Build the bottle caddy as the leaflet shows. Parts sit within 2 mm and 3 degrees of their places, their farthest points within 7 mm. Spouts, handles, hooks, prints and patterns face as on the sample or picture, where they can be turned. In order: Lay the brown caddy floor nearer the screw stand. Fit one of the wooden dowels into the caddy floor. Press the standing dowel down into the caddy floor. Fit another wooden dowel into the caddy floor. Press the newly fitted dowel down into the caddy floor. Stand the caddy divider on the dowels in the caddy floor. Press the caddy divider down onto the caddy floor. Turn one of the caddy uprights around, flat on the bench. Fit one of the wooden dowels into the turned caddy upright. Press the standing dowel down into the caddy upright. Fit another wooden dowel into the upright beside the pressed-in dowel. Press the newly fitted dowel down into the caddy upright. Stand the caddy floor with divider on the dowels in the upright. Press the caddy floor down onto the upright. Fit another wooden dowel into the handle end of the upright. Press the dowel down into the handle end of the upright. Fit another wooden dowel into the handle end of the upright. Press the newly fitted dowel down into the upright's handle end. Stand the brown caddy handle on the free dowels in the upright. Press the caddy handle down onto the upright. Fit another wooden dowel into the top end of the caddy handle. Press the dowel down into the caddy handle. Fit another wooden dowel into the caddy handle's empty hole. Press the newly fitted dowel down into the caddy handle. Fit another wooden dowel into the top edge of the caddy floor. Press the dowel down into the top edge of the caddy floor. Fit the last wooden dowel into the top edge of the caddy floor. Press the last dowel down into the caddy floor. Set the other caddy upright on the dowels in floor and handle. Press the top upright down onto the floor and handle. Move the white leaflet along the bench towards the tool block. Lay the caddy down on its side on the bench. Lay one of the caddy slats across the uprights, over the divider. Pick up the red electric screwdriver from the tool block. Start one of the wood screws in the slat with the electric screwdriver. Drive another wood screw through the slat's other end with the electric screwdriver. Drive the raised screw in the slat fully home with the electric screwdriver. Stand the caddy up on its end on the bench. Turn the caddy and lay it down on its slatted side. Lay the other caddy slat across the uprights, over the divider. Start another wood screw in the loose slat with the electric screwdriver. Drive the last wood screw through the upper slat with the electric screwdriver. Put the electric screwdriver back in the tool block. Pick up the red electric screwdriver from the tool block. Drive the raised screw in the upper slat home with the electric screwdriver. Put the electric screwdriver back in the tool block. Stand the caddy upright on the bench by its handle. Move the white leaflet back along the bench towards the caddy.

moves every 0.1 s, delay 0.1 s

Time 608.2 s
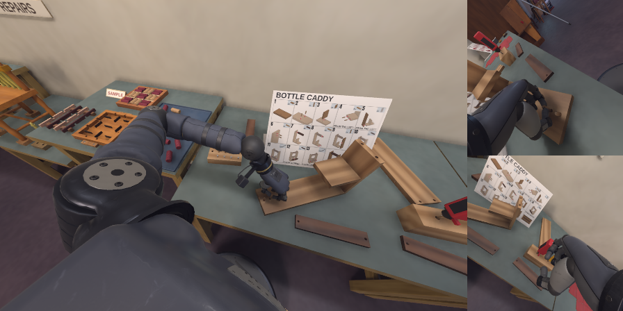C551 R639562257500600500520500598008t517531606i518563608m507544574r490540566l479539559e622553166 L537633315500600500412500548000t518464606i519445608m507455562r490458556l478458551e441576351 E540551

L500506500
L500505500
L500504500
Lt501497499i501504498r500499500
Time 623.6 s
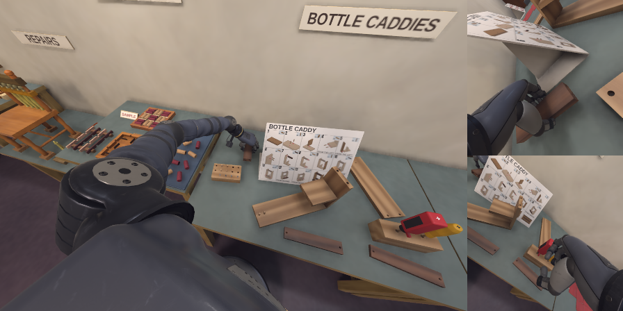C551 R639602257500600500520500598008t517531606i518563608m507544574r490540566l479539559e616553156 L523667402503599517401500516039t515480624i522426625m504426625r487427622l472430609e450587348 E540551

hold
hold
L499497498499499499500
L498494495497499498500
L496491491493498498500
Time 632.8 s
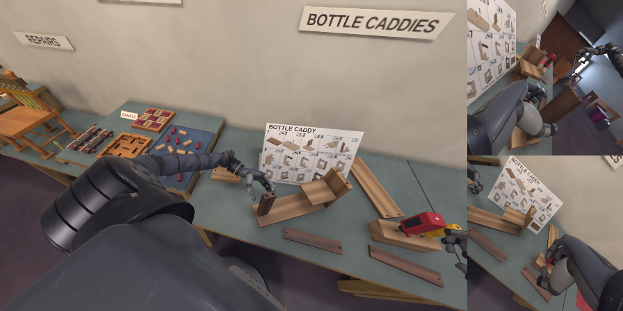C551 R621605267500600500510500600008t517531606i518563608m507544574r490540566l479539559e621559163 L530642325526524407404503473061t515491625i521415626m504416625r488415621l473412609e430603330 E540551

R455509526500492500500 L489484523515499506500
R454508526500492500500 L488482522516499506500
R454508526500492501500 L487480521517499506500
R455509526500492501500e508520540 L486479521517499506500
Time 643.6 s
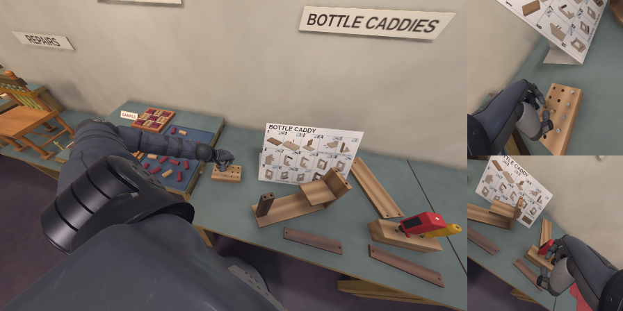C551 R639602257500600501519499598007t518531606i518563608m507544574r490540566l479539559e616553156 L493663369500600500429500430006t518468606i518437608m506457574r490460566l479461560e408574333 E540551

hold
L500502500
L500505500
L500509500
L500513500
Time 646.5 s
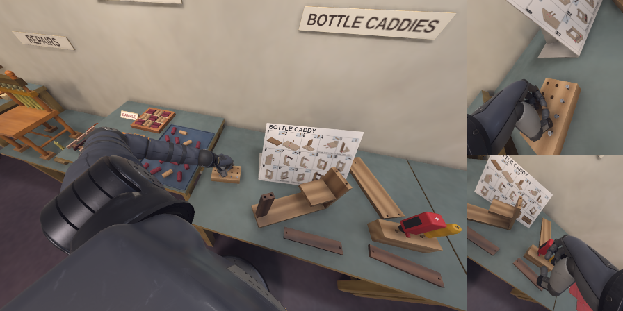C551 R639602257500600501520499598007t518531606i518563608m507544574r490540566l479539559e616552156 L493673369500600500429500430000t518465606i519447607m506457569r490460561l479460555e411581332 E540551

hold
Lm500500497r500499497l500499498
hold
Lm500500497r500499498l500499498
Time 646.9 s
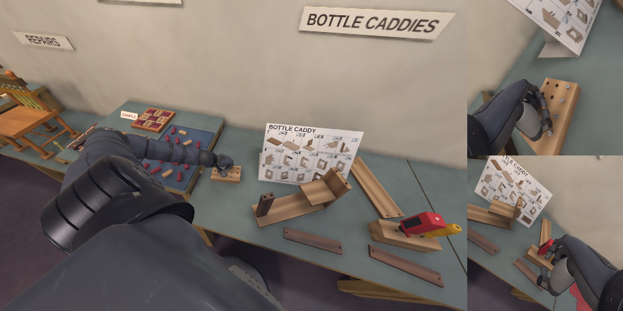C551 R639602257500600501520499598007t518531606i518563608m507544574r490540566l479539559e616552156 L493673369500600500429500430000t518465606i519447607m506457566r490459558l478459553e411581332 E540551

L500500500
L500498500
L500495500m500499499r499499499l500499499
L500492500
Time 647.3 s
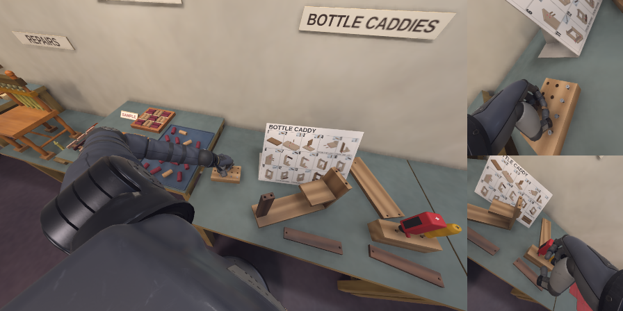C551 R639602257500600501520499598007t518531606i518563608m507544574r490540566l479539559e616552156 L493672369500600500429500430000t518465606i519447607m506456564r490459557l478459551e411580332 E540551

L500489500
L500486500m500499499r500498499
L500483500500501500500
L501480499500503500500
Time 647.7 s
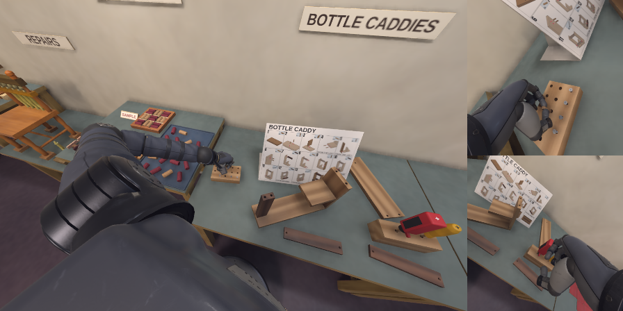C551 R639602257500600501520499598007t518531606i518563608m507544574r490540566l479539559e616552156 L493667369500600500428500430000t518465606i519447607m506455562r490457556l478458551e409576333 E540551

L504477496499507500500
L508476492499511501500
L512474486499515501500
L516474481499517501500
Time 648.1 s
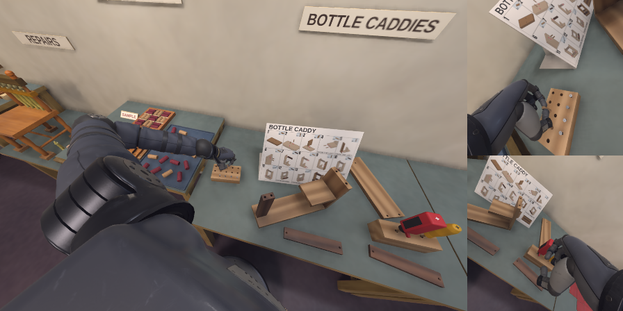C551 R639602257500600501520499598007t518531606i518563608m507544574r490540566l479539559e616552156 L496656365499600499419498442000t518465606i519447607m506455562r490457556l478458551e408569334 E540551

L520474476498518500500
L522475473498519501500
L523476470498519501500
L524476469498518500500
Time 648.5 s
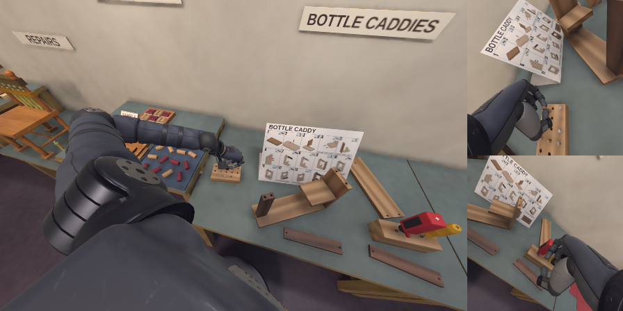C551 R639602257500600501520499598007t518531606i518563608m507544574r490540566l479539559e616552156 L505645354497600498406496466000t518465606i519447607m506455562r490457556l478458551e409568336 E540551

L523476468498518500500
L523476467498519500500
L523476467499519499500
L524476466500519498500
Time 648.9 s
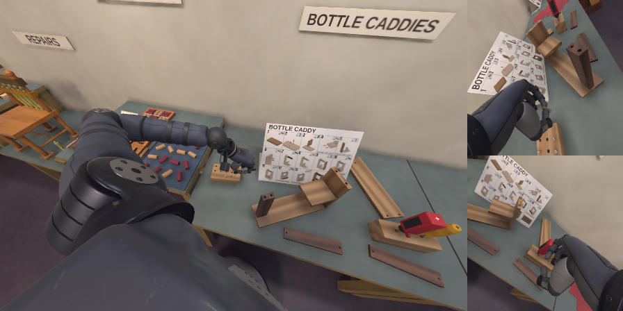C551 R639602257500600501520499598007t518531606i518563608m507544574r490540566l479539559e616552156 L515635340497600497400496493000t518465606i519447607m506455562r490457556l478458551e414571339 E540551

L523476465500518498500
L523476464500518498500
L521478465500518498500e526511511
L520483467501519499500e528510512
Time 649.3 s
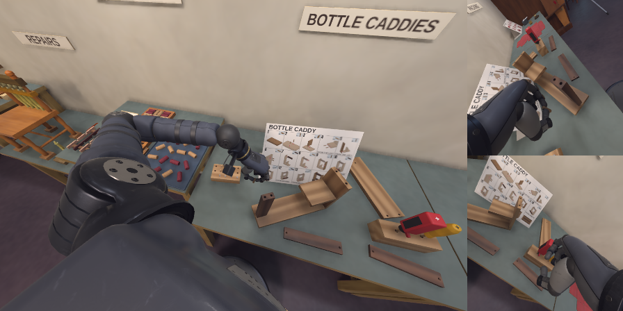C551 R639602257500600501520499598007t518531606i518563608m507544574r490540566l479539559e616552156 L525625325499600498402499521000t518465606i519447607m506455562r490457556l478458551e423576343 E540551

L516490472501517499500
L512496479500515499500
L507501486500512499500
L504503493500508500500
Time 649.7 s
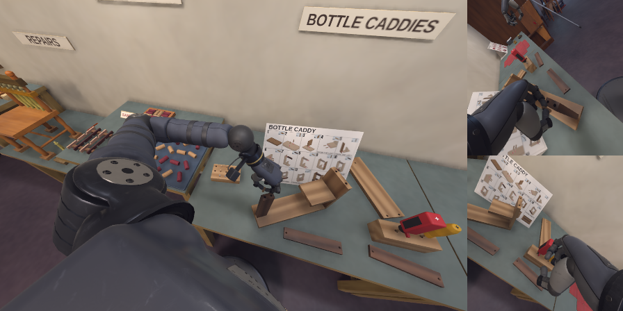C551 R639602257500600501520499598007t518531606i518563608m507544574r490540566l479539559e616552156 L530623316500600500409500542000t518465606i519447607m506455562r490457556l478458551e432580346 E540551

L501502497500504500500
hold
hold
L500500500
hold
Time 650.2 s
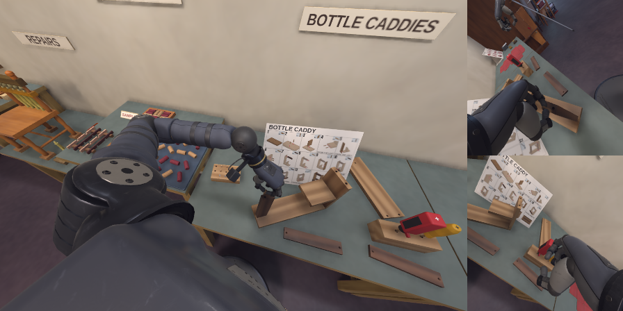C551 R639602257500600501520499598007t518531606i518563608m507544574r490540566l479539559e616552156 L530623315500600500411500545000t518465606i519447607m506455562r490457556l478458551e433580347 E540551

hold
L501501499
L502502497
L502503495
L502503495
L501503496
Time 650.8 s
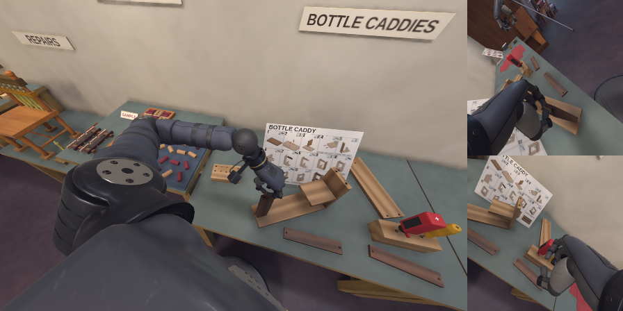C551 R639602257500600501520499598007t518531606i518563608m507544574r490540566l479539559e616552156 L531624313500600500411500545000t518465606i519447607m506455562r490457556l478458551e435582347 E540551

L501503498
L500502500
hold
hold
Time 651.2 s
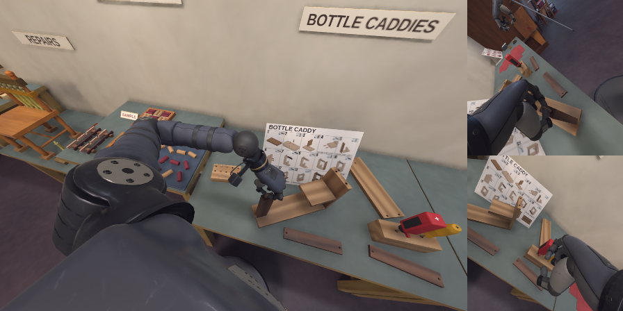C551 R639602257500600501520499598007t518531606i518563608m507544574r490540566l479539559e616552156 L531625313500600500411500545000t518465606i519447607m506455562r490457556l478458551e435582346 E540551

hold
L500501500
L500502500
L500504500
L500504500
L500504500
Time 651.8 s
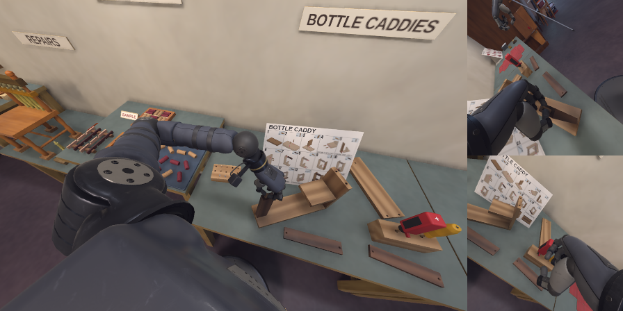C551 R639602257500600501520499598007t518531606i518563608m507544574r490540566l479539559e616552156 L531627313499600500411500545000t518465606i519447607m506455562r490457556l478458551e435583346 E540551

L500503500
hold
hold
hold
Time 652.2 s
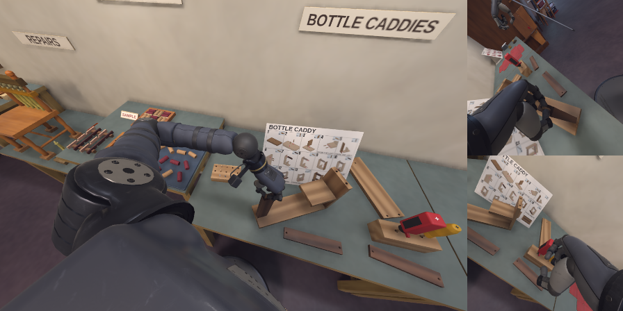C551 R639602257500600501520499598007t518531606i518563608m507544574r490540566l479539559e616552156 L531627313500600500411500545000t518466607i519447607m506455562r490457556l478458551e435583346 E540551

Lt500498499i500502500
R500500500 Lt500500501i500501500
Lt500502500i500498500
Lt500503501i500497500
Lt500504500i500496500
L500501500t500504500i499493500m500501503r500501502l500501501
Lt500501499m500501506r500504503l501502505
Lt500499499r500501505l500501503
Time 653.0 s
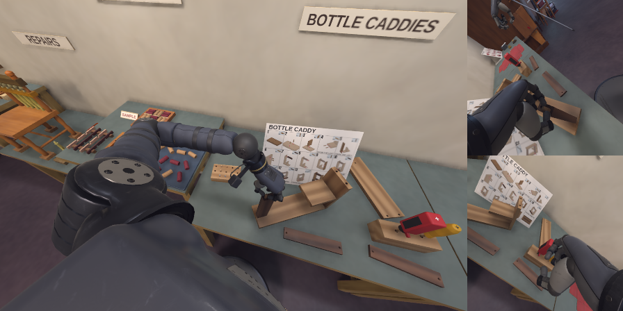C551 R638602257500600501520499598007t518531606i518563608m507544574r490540566l479539559e616552156 L531628313500600500411500545008t518471607i519441607m506455564r490458557l478458551e434583346 E540551

L500497500i499498501m500500506r500501504l501502506
L500494500m500500506r500500506
L501490499t500499500
L501487499m500500503r500500504l500500502
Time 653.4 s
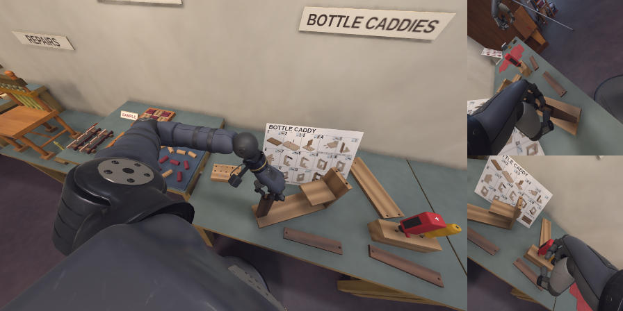C551 R638602257500600501520499598007t518531606i518563608m507544574r490540566l479539559e616552156 L531626313499600500411500545007t518469606i518438608m506456572r490460563l479461558e435582346 E540551

L504487498r500500502
L507492496500499499500
L507498495m500500501
L504503497
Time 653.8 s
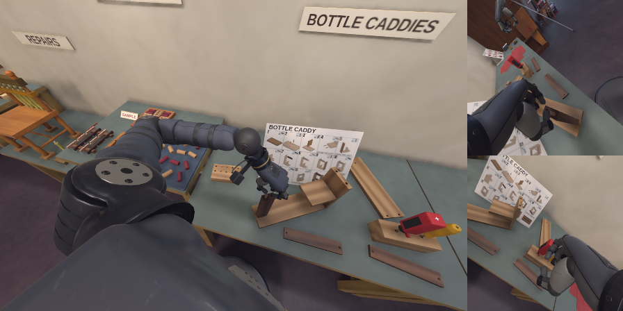C551 R639602257500600501520499598007t518531606i518563608m507544574r490540566l479539559e616552156 L534622312500600500411500545007t518469606i518437608m506456574r490460566l478461559e438583347 E540551

L501507499
L500510500
L500511500
L500512500
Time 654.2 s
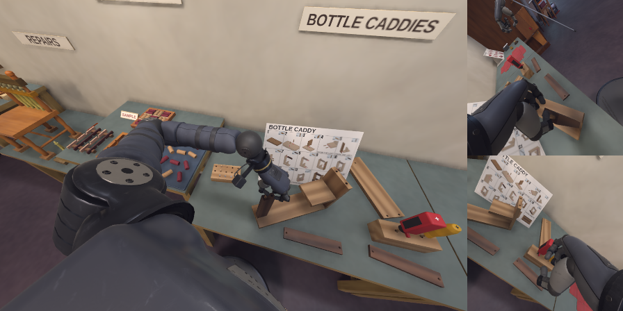C551 R639602257500600501520499598007t518531606i518563608m507544574r490540566l479539559e616552156 L534624311501600500411501545006t518468606i518437608m506456574r490460566l478461559e438584347 E540551

L500513500t500501501
L500514500t500501502
L501514500
L501514500t500502503
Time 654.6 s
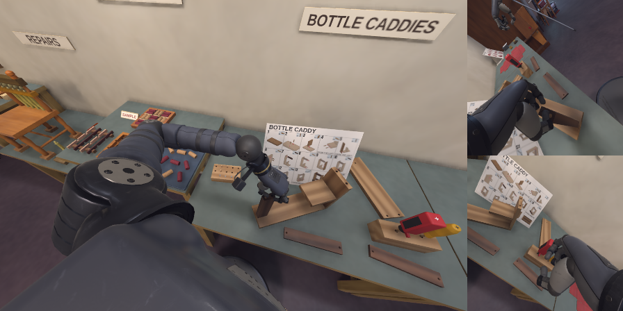C551 R639602257500600501520499598007t518531606i518563608m507544574r490540566l479539559e617552156 L534628311501600500411501545005t518467604i518437608m506456574r490460566l478461559e438585346 E540551

L500513500500500501500
Lt500504506
L501512501t500505508
Lt500506508
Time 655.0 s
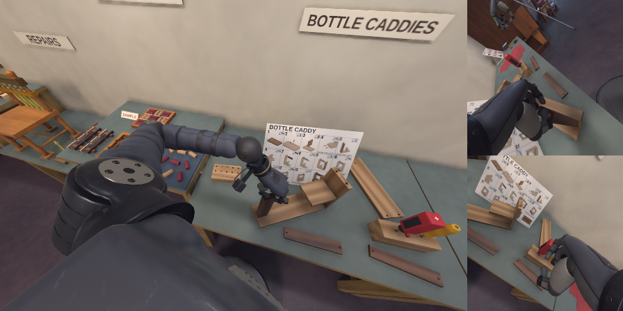C550 R639602257500600501520499598007t518531606i518563608m507544574r490540566l479539559e617553156 L535628312501600501411500545004t517466602i518437608m506456574r490460566l478461559e438585346 E540551

Lt500506509
Lt500507509
hold
L500512501t500508509
L500509501
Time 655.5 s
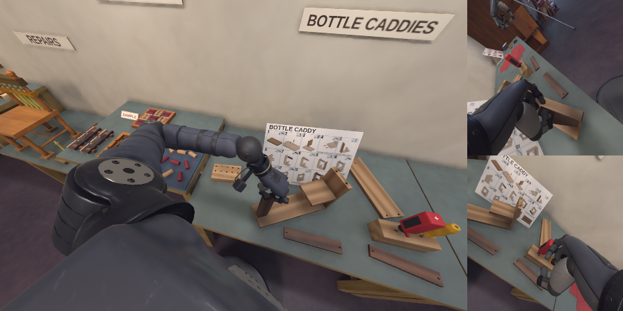C550 R639602257500600501520499598007t518531606i518563608m507544574r490540566l479539559e617553156 L535628312500600501410500545005t517467604i518437608m506456574r490460566l478461559e439585347 E540551

L500504501t501509510
L499497502
L496490506498499500500t500509507
L492484512498497499500t500508504
